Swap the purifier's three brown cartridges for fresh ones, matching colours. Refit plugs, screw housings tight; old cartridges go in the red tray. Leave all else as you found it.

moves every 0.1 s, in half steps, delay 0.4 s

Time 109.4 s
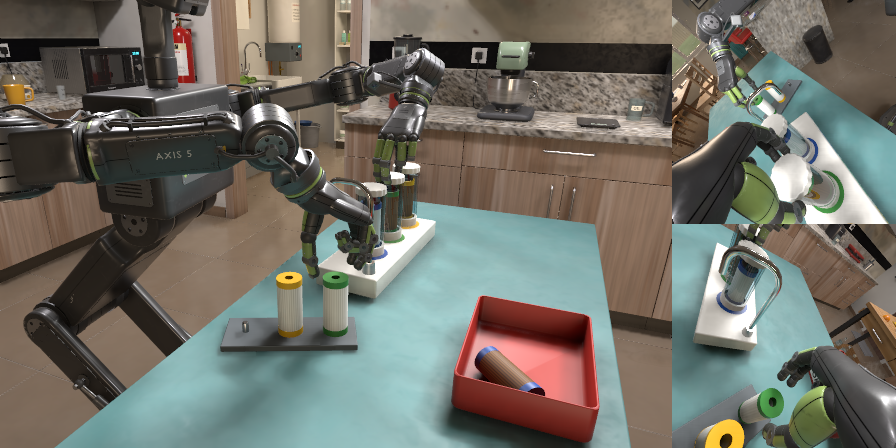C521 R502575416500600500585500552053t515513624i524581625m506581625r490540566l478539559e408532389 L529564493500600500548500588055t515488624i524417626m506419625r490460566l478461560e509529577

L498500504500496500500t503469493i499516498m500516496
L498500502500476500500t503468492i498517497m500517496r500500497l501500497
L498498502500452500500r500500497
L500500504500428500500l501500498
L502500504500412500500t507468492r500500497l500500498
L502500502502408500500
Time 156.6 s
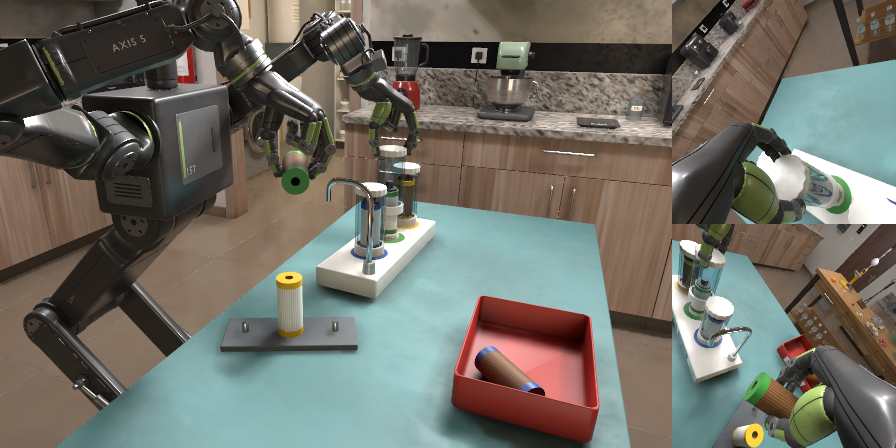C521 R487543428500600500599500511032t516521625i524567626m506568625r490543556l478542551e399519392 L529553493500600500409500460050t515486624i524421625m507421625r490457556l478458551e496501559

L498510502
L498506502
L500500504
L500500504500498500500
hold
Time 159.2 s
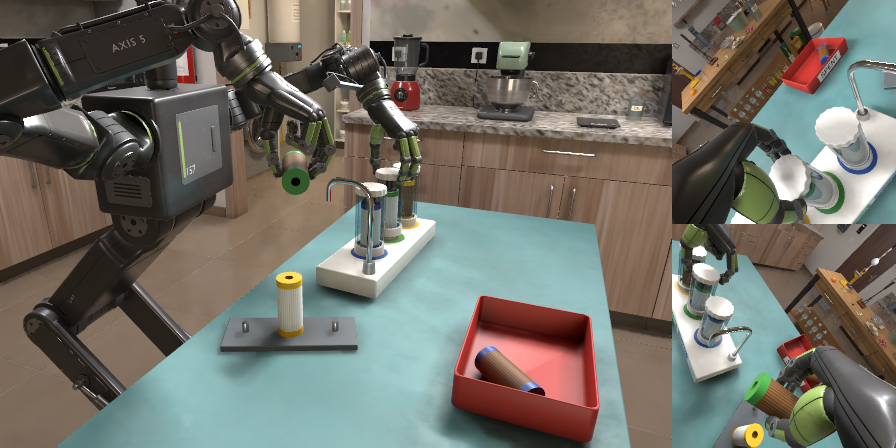C521 R487543428500600500599500511032t515521624i524567626m506568625r490543556l478542551e399519392 L528563492500600500429500570051t517487625i524421626m507421625r490457556l478458551e504518587

L505500493502500504500t499502500i500497500m500496500r500502507l501502506e500494482
L517506484502502504500r500500504l500501503
L527504491t499499500r500500504l500500503
L537502507l500500502
L545500506t498491501r500500502
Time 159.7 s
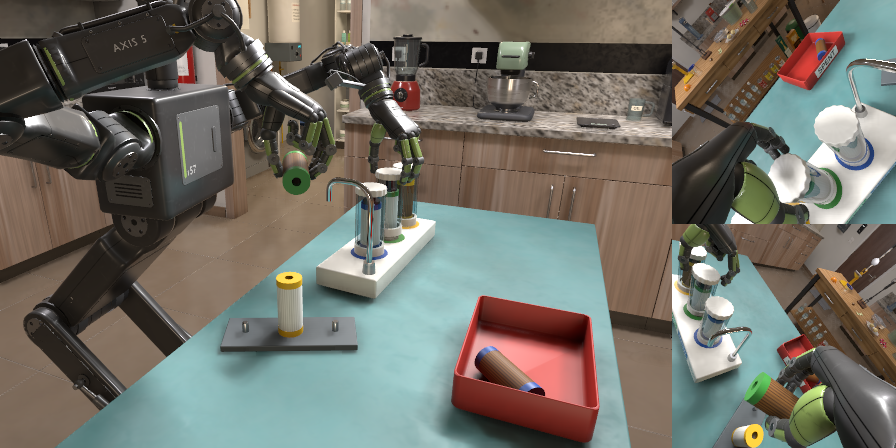C521 R487543428500600500599500511032t515521624i524567626m506568625r490543556l478542551e399519392 L528563493496600504429494570066t516494625i524413626m506413625r490458559l478459553e504517585

L545500492t498488501r500500502
L536500474t502486501l501500501
L522500460t505486501r500501501
L504500453t508488501
Rt502517496m501493497 L484500455t510492500l500501501
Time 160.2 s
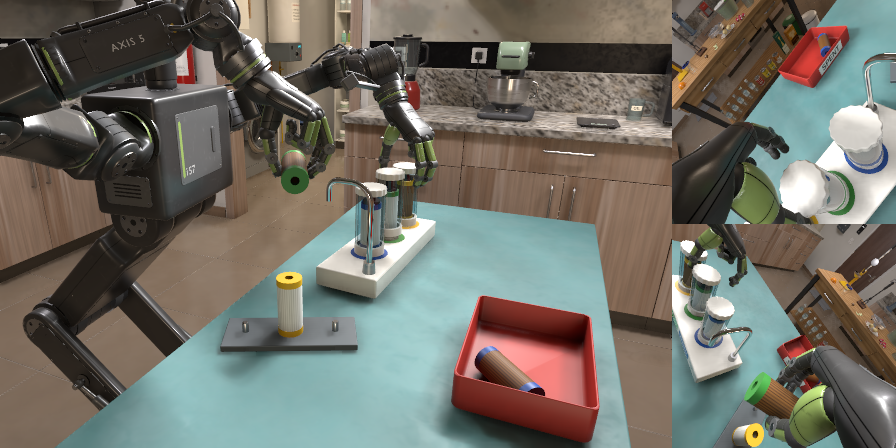C521 R487543428500600500599500511032t515521624i524567626m506568625r490543556l478542551e399519392 L536564492494600506430492571075t513503624i524413626m506412625r490459564l478460558e505519581

L468500465t511498500e497490472
L460500478t510504500e494484484
L455502494t507508501e496490500
L455502510t504510501
L462500528t500512501
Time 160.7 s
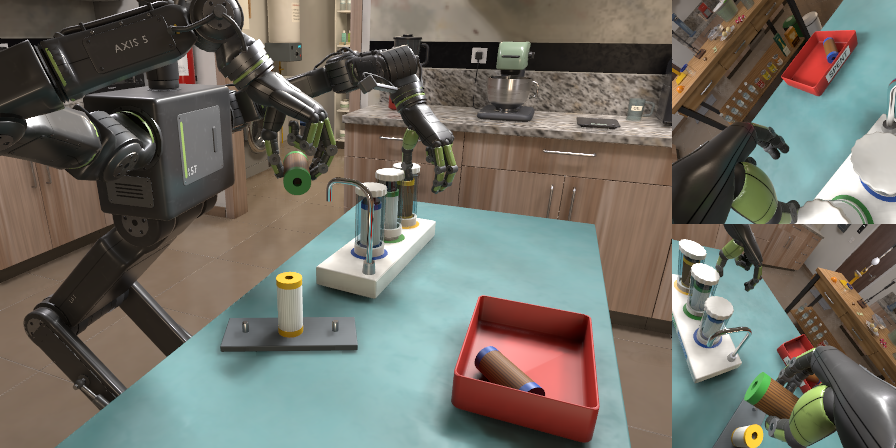C521 R488543427500600500599500511032t515521624i524567626m506568625r490543556l478542551e399519392 L541564482494600506430492571057t510484624i524413626m506412625r490460566l479461559e506520571

L474500541t497512500
L490500547t494511500
L507500548t491508499
L522500542t489504499
L535498531t488498500
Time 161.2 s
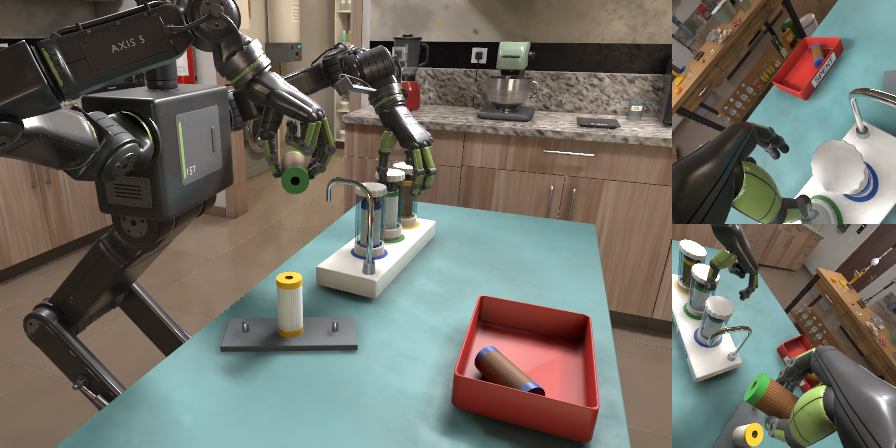C521 R487543427500600500599500511032t515521624i524567626m507568625r490543556l478542551e399519392 L531564480494600506430492571060t524487625i524413626m506412625r490460566l479461560e505517572

L542498514t490494500
L544498498t492491500
L536498480t498489500e503500472
L525498465t502490501
L508496459t506491501
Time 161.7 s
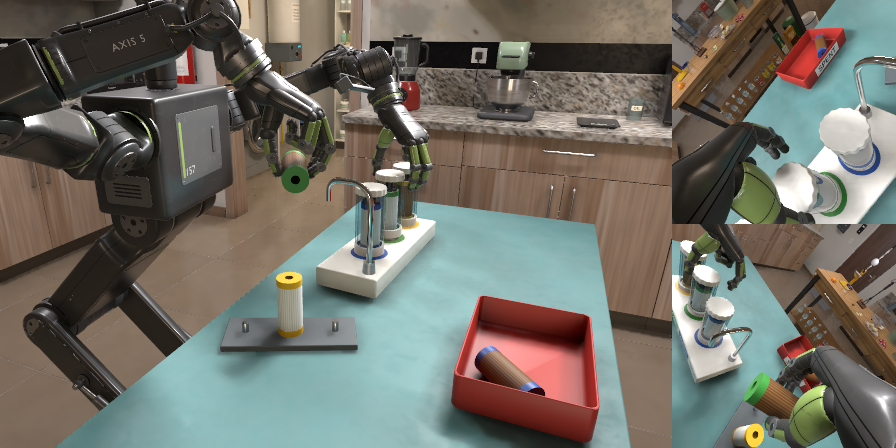C521 R487543428500600500599500511032t515521624i524567626m507568625r490543556l478542551e399519392 L533565491494600506430492570076t517504624i524413626m506412625r490460566l479461560e505519582

L492498457t509493501
L474500460t511496501
L461500470t512501501
L455500488t512507501
L450502507t509511501
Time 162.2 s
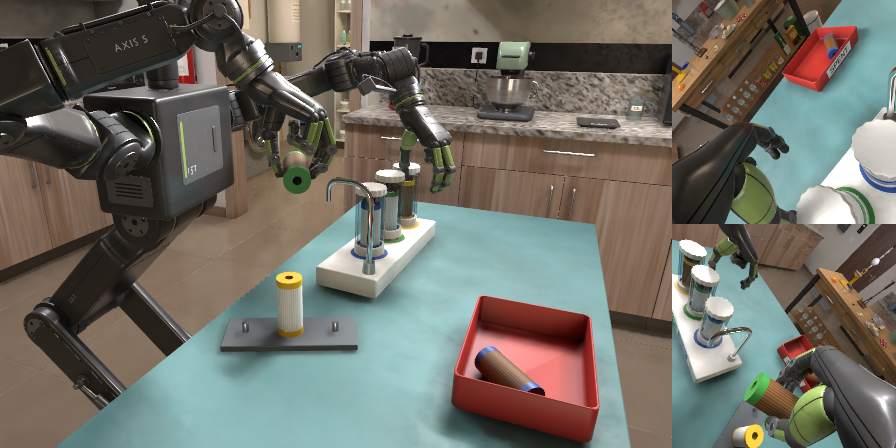C521 R488543428500600500599500511032t515521624i524567626m507568625r490543556l478542551e399519392 L542565486494600506430492571065t505493623i524413626m506412625r490460566l479461560e506520574

L458502524t505513501
Rt503517496m499494498 L469502537t500514500
L486500546t496511500e496492539
L501500548t493508499
L516500543t491504499
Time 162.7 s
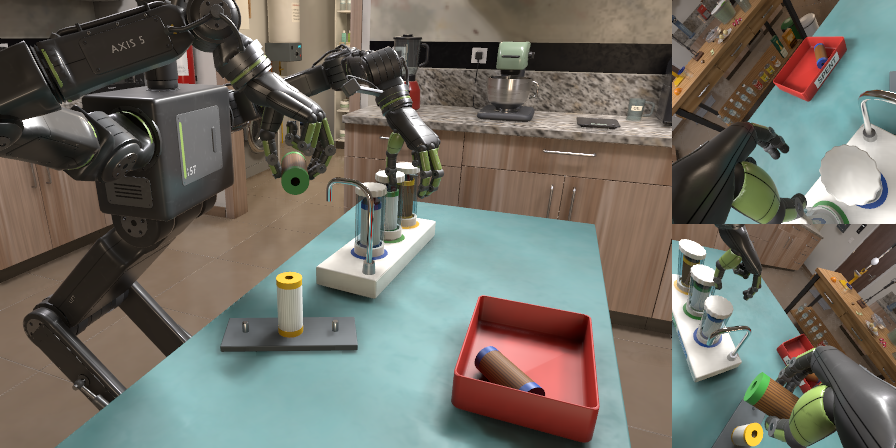C521 R487543427500600500599500511032t515521624i524567626m507568625r490543556l478542551e398519392 L533565479494600506430492571057t520484624i524413626m506412625r490460566l479461560e506518570

L529500533t490500500
L540498520t490496500
L547498504t491492500
L541498484t495489500
L531498471500498500500t501489500
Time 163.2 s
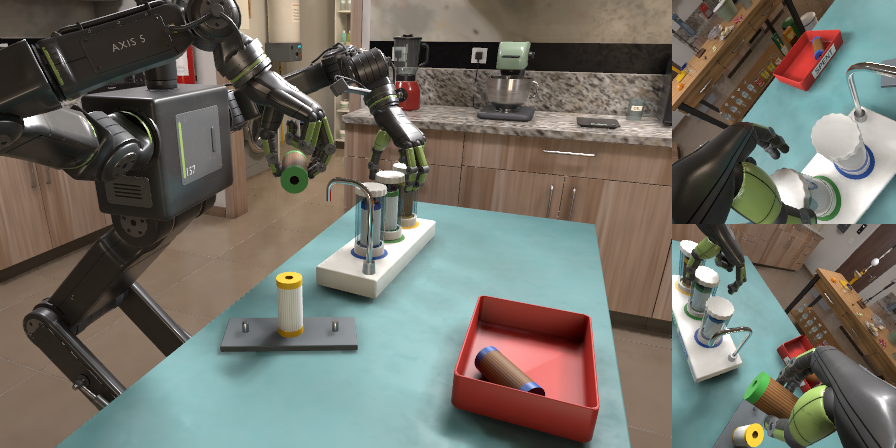C521 R487543428500600500599500511032t517521624i524567626m506568625r490543556l478542551e399519392 L530565489494600505430492571074t522502624i524413626m506412625r490460566l479461560e505518580

L534496473500472498500t505491501
L540494480498440496500t508493501e493476450
L512494477497424494500t508495501e486464439
L471494469499420494500t504500501e479462428
Rt501517496 L442494485499420494500t501503500e476460438
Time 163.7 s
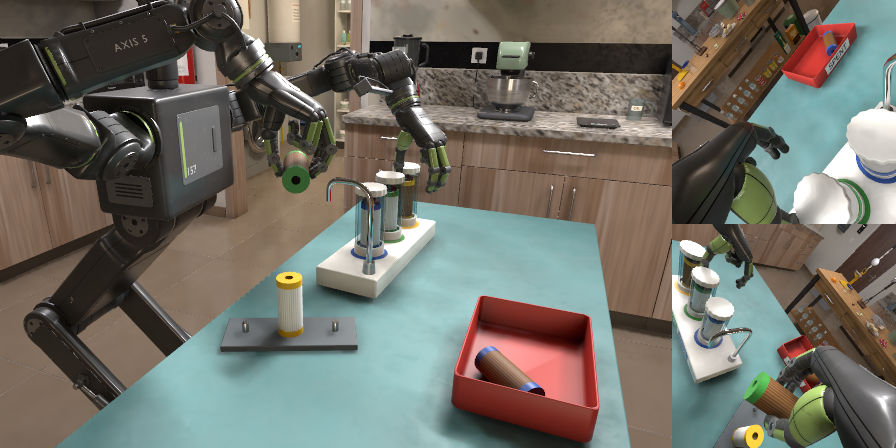C521 R488543428500600500599500511032t517521624i524567626m506568625r490543556l478542551e399519392 L541566489494600506429492570070t506497623i524413626m506412625r490460566l479461560e506520577

L433492516501420492500
L434494549501420494500
L438496568502422496500t500501500
L459496552502448496500
L484496524502478498500
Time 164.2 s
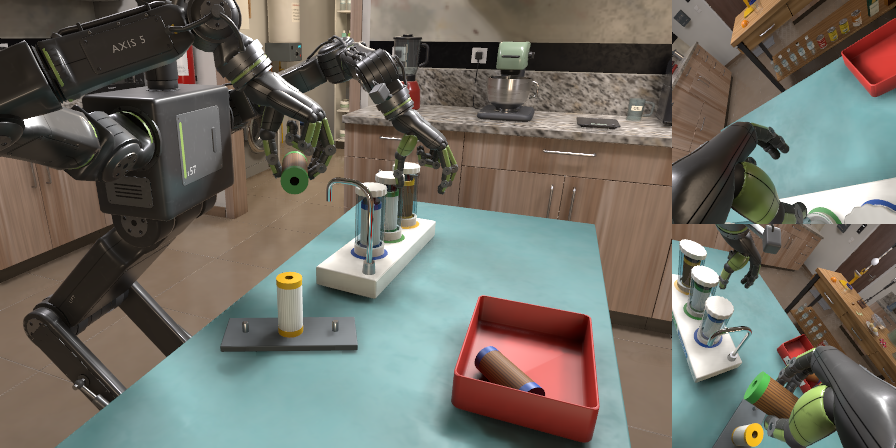C521 R487543427500600500599500511032t517521624i524567626m506568625r490543556l478542551e398519392 L540565482496600500401496512064t515491624i524413626m506412625r490460566l479461560e502512561

L496498504502496502500
hold
Lt500496500i500503500m500504500
Lt500494500i500504500m500505500
L498498502i500504500m500505500
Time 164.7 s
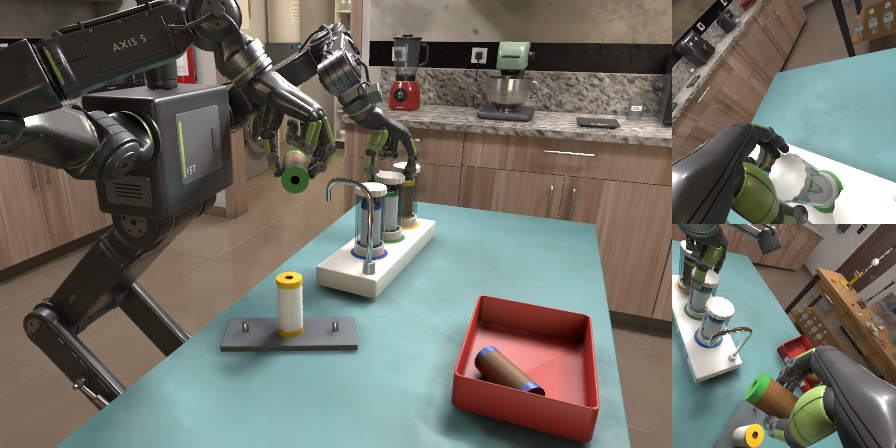C521 R487543428500600500599500511032t516521624i524567626m506568625r490543556l478542551e399519392 L528564493501600499409501459066t515494624i524413626m506412625r490460566l479461560e499506559

L500498500t500495500i500504500m500505500
Lt500496500i500504500m500505500
Rt500517496 L498498500t500496500i500505500m500501500
Lt500501500i500505500m500499500
Lt501491500m500505499l500500499
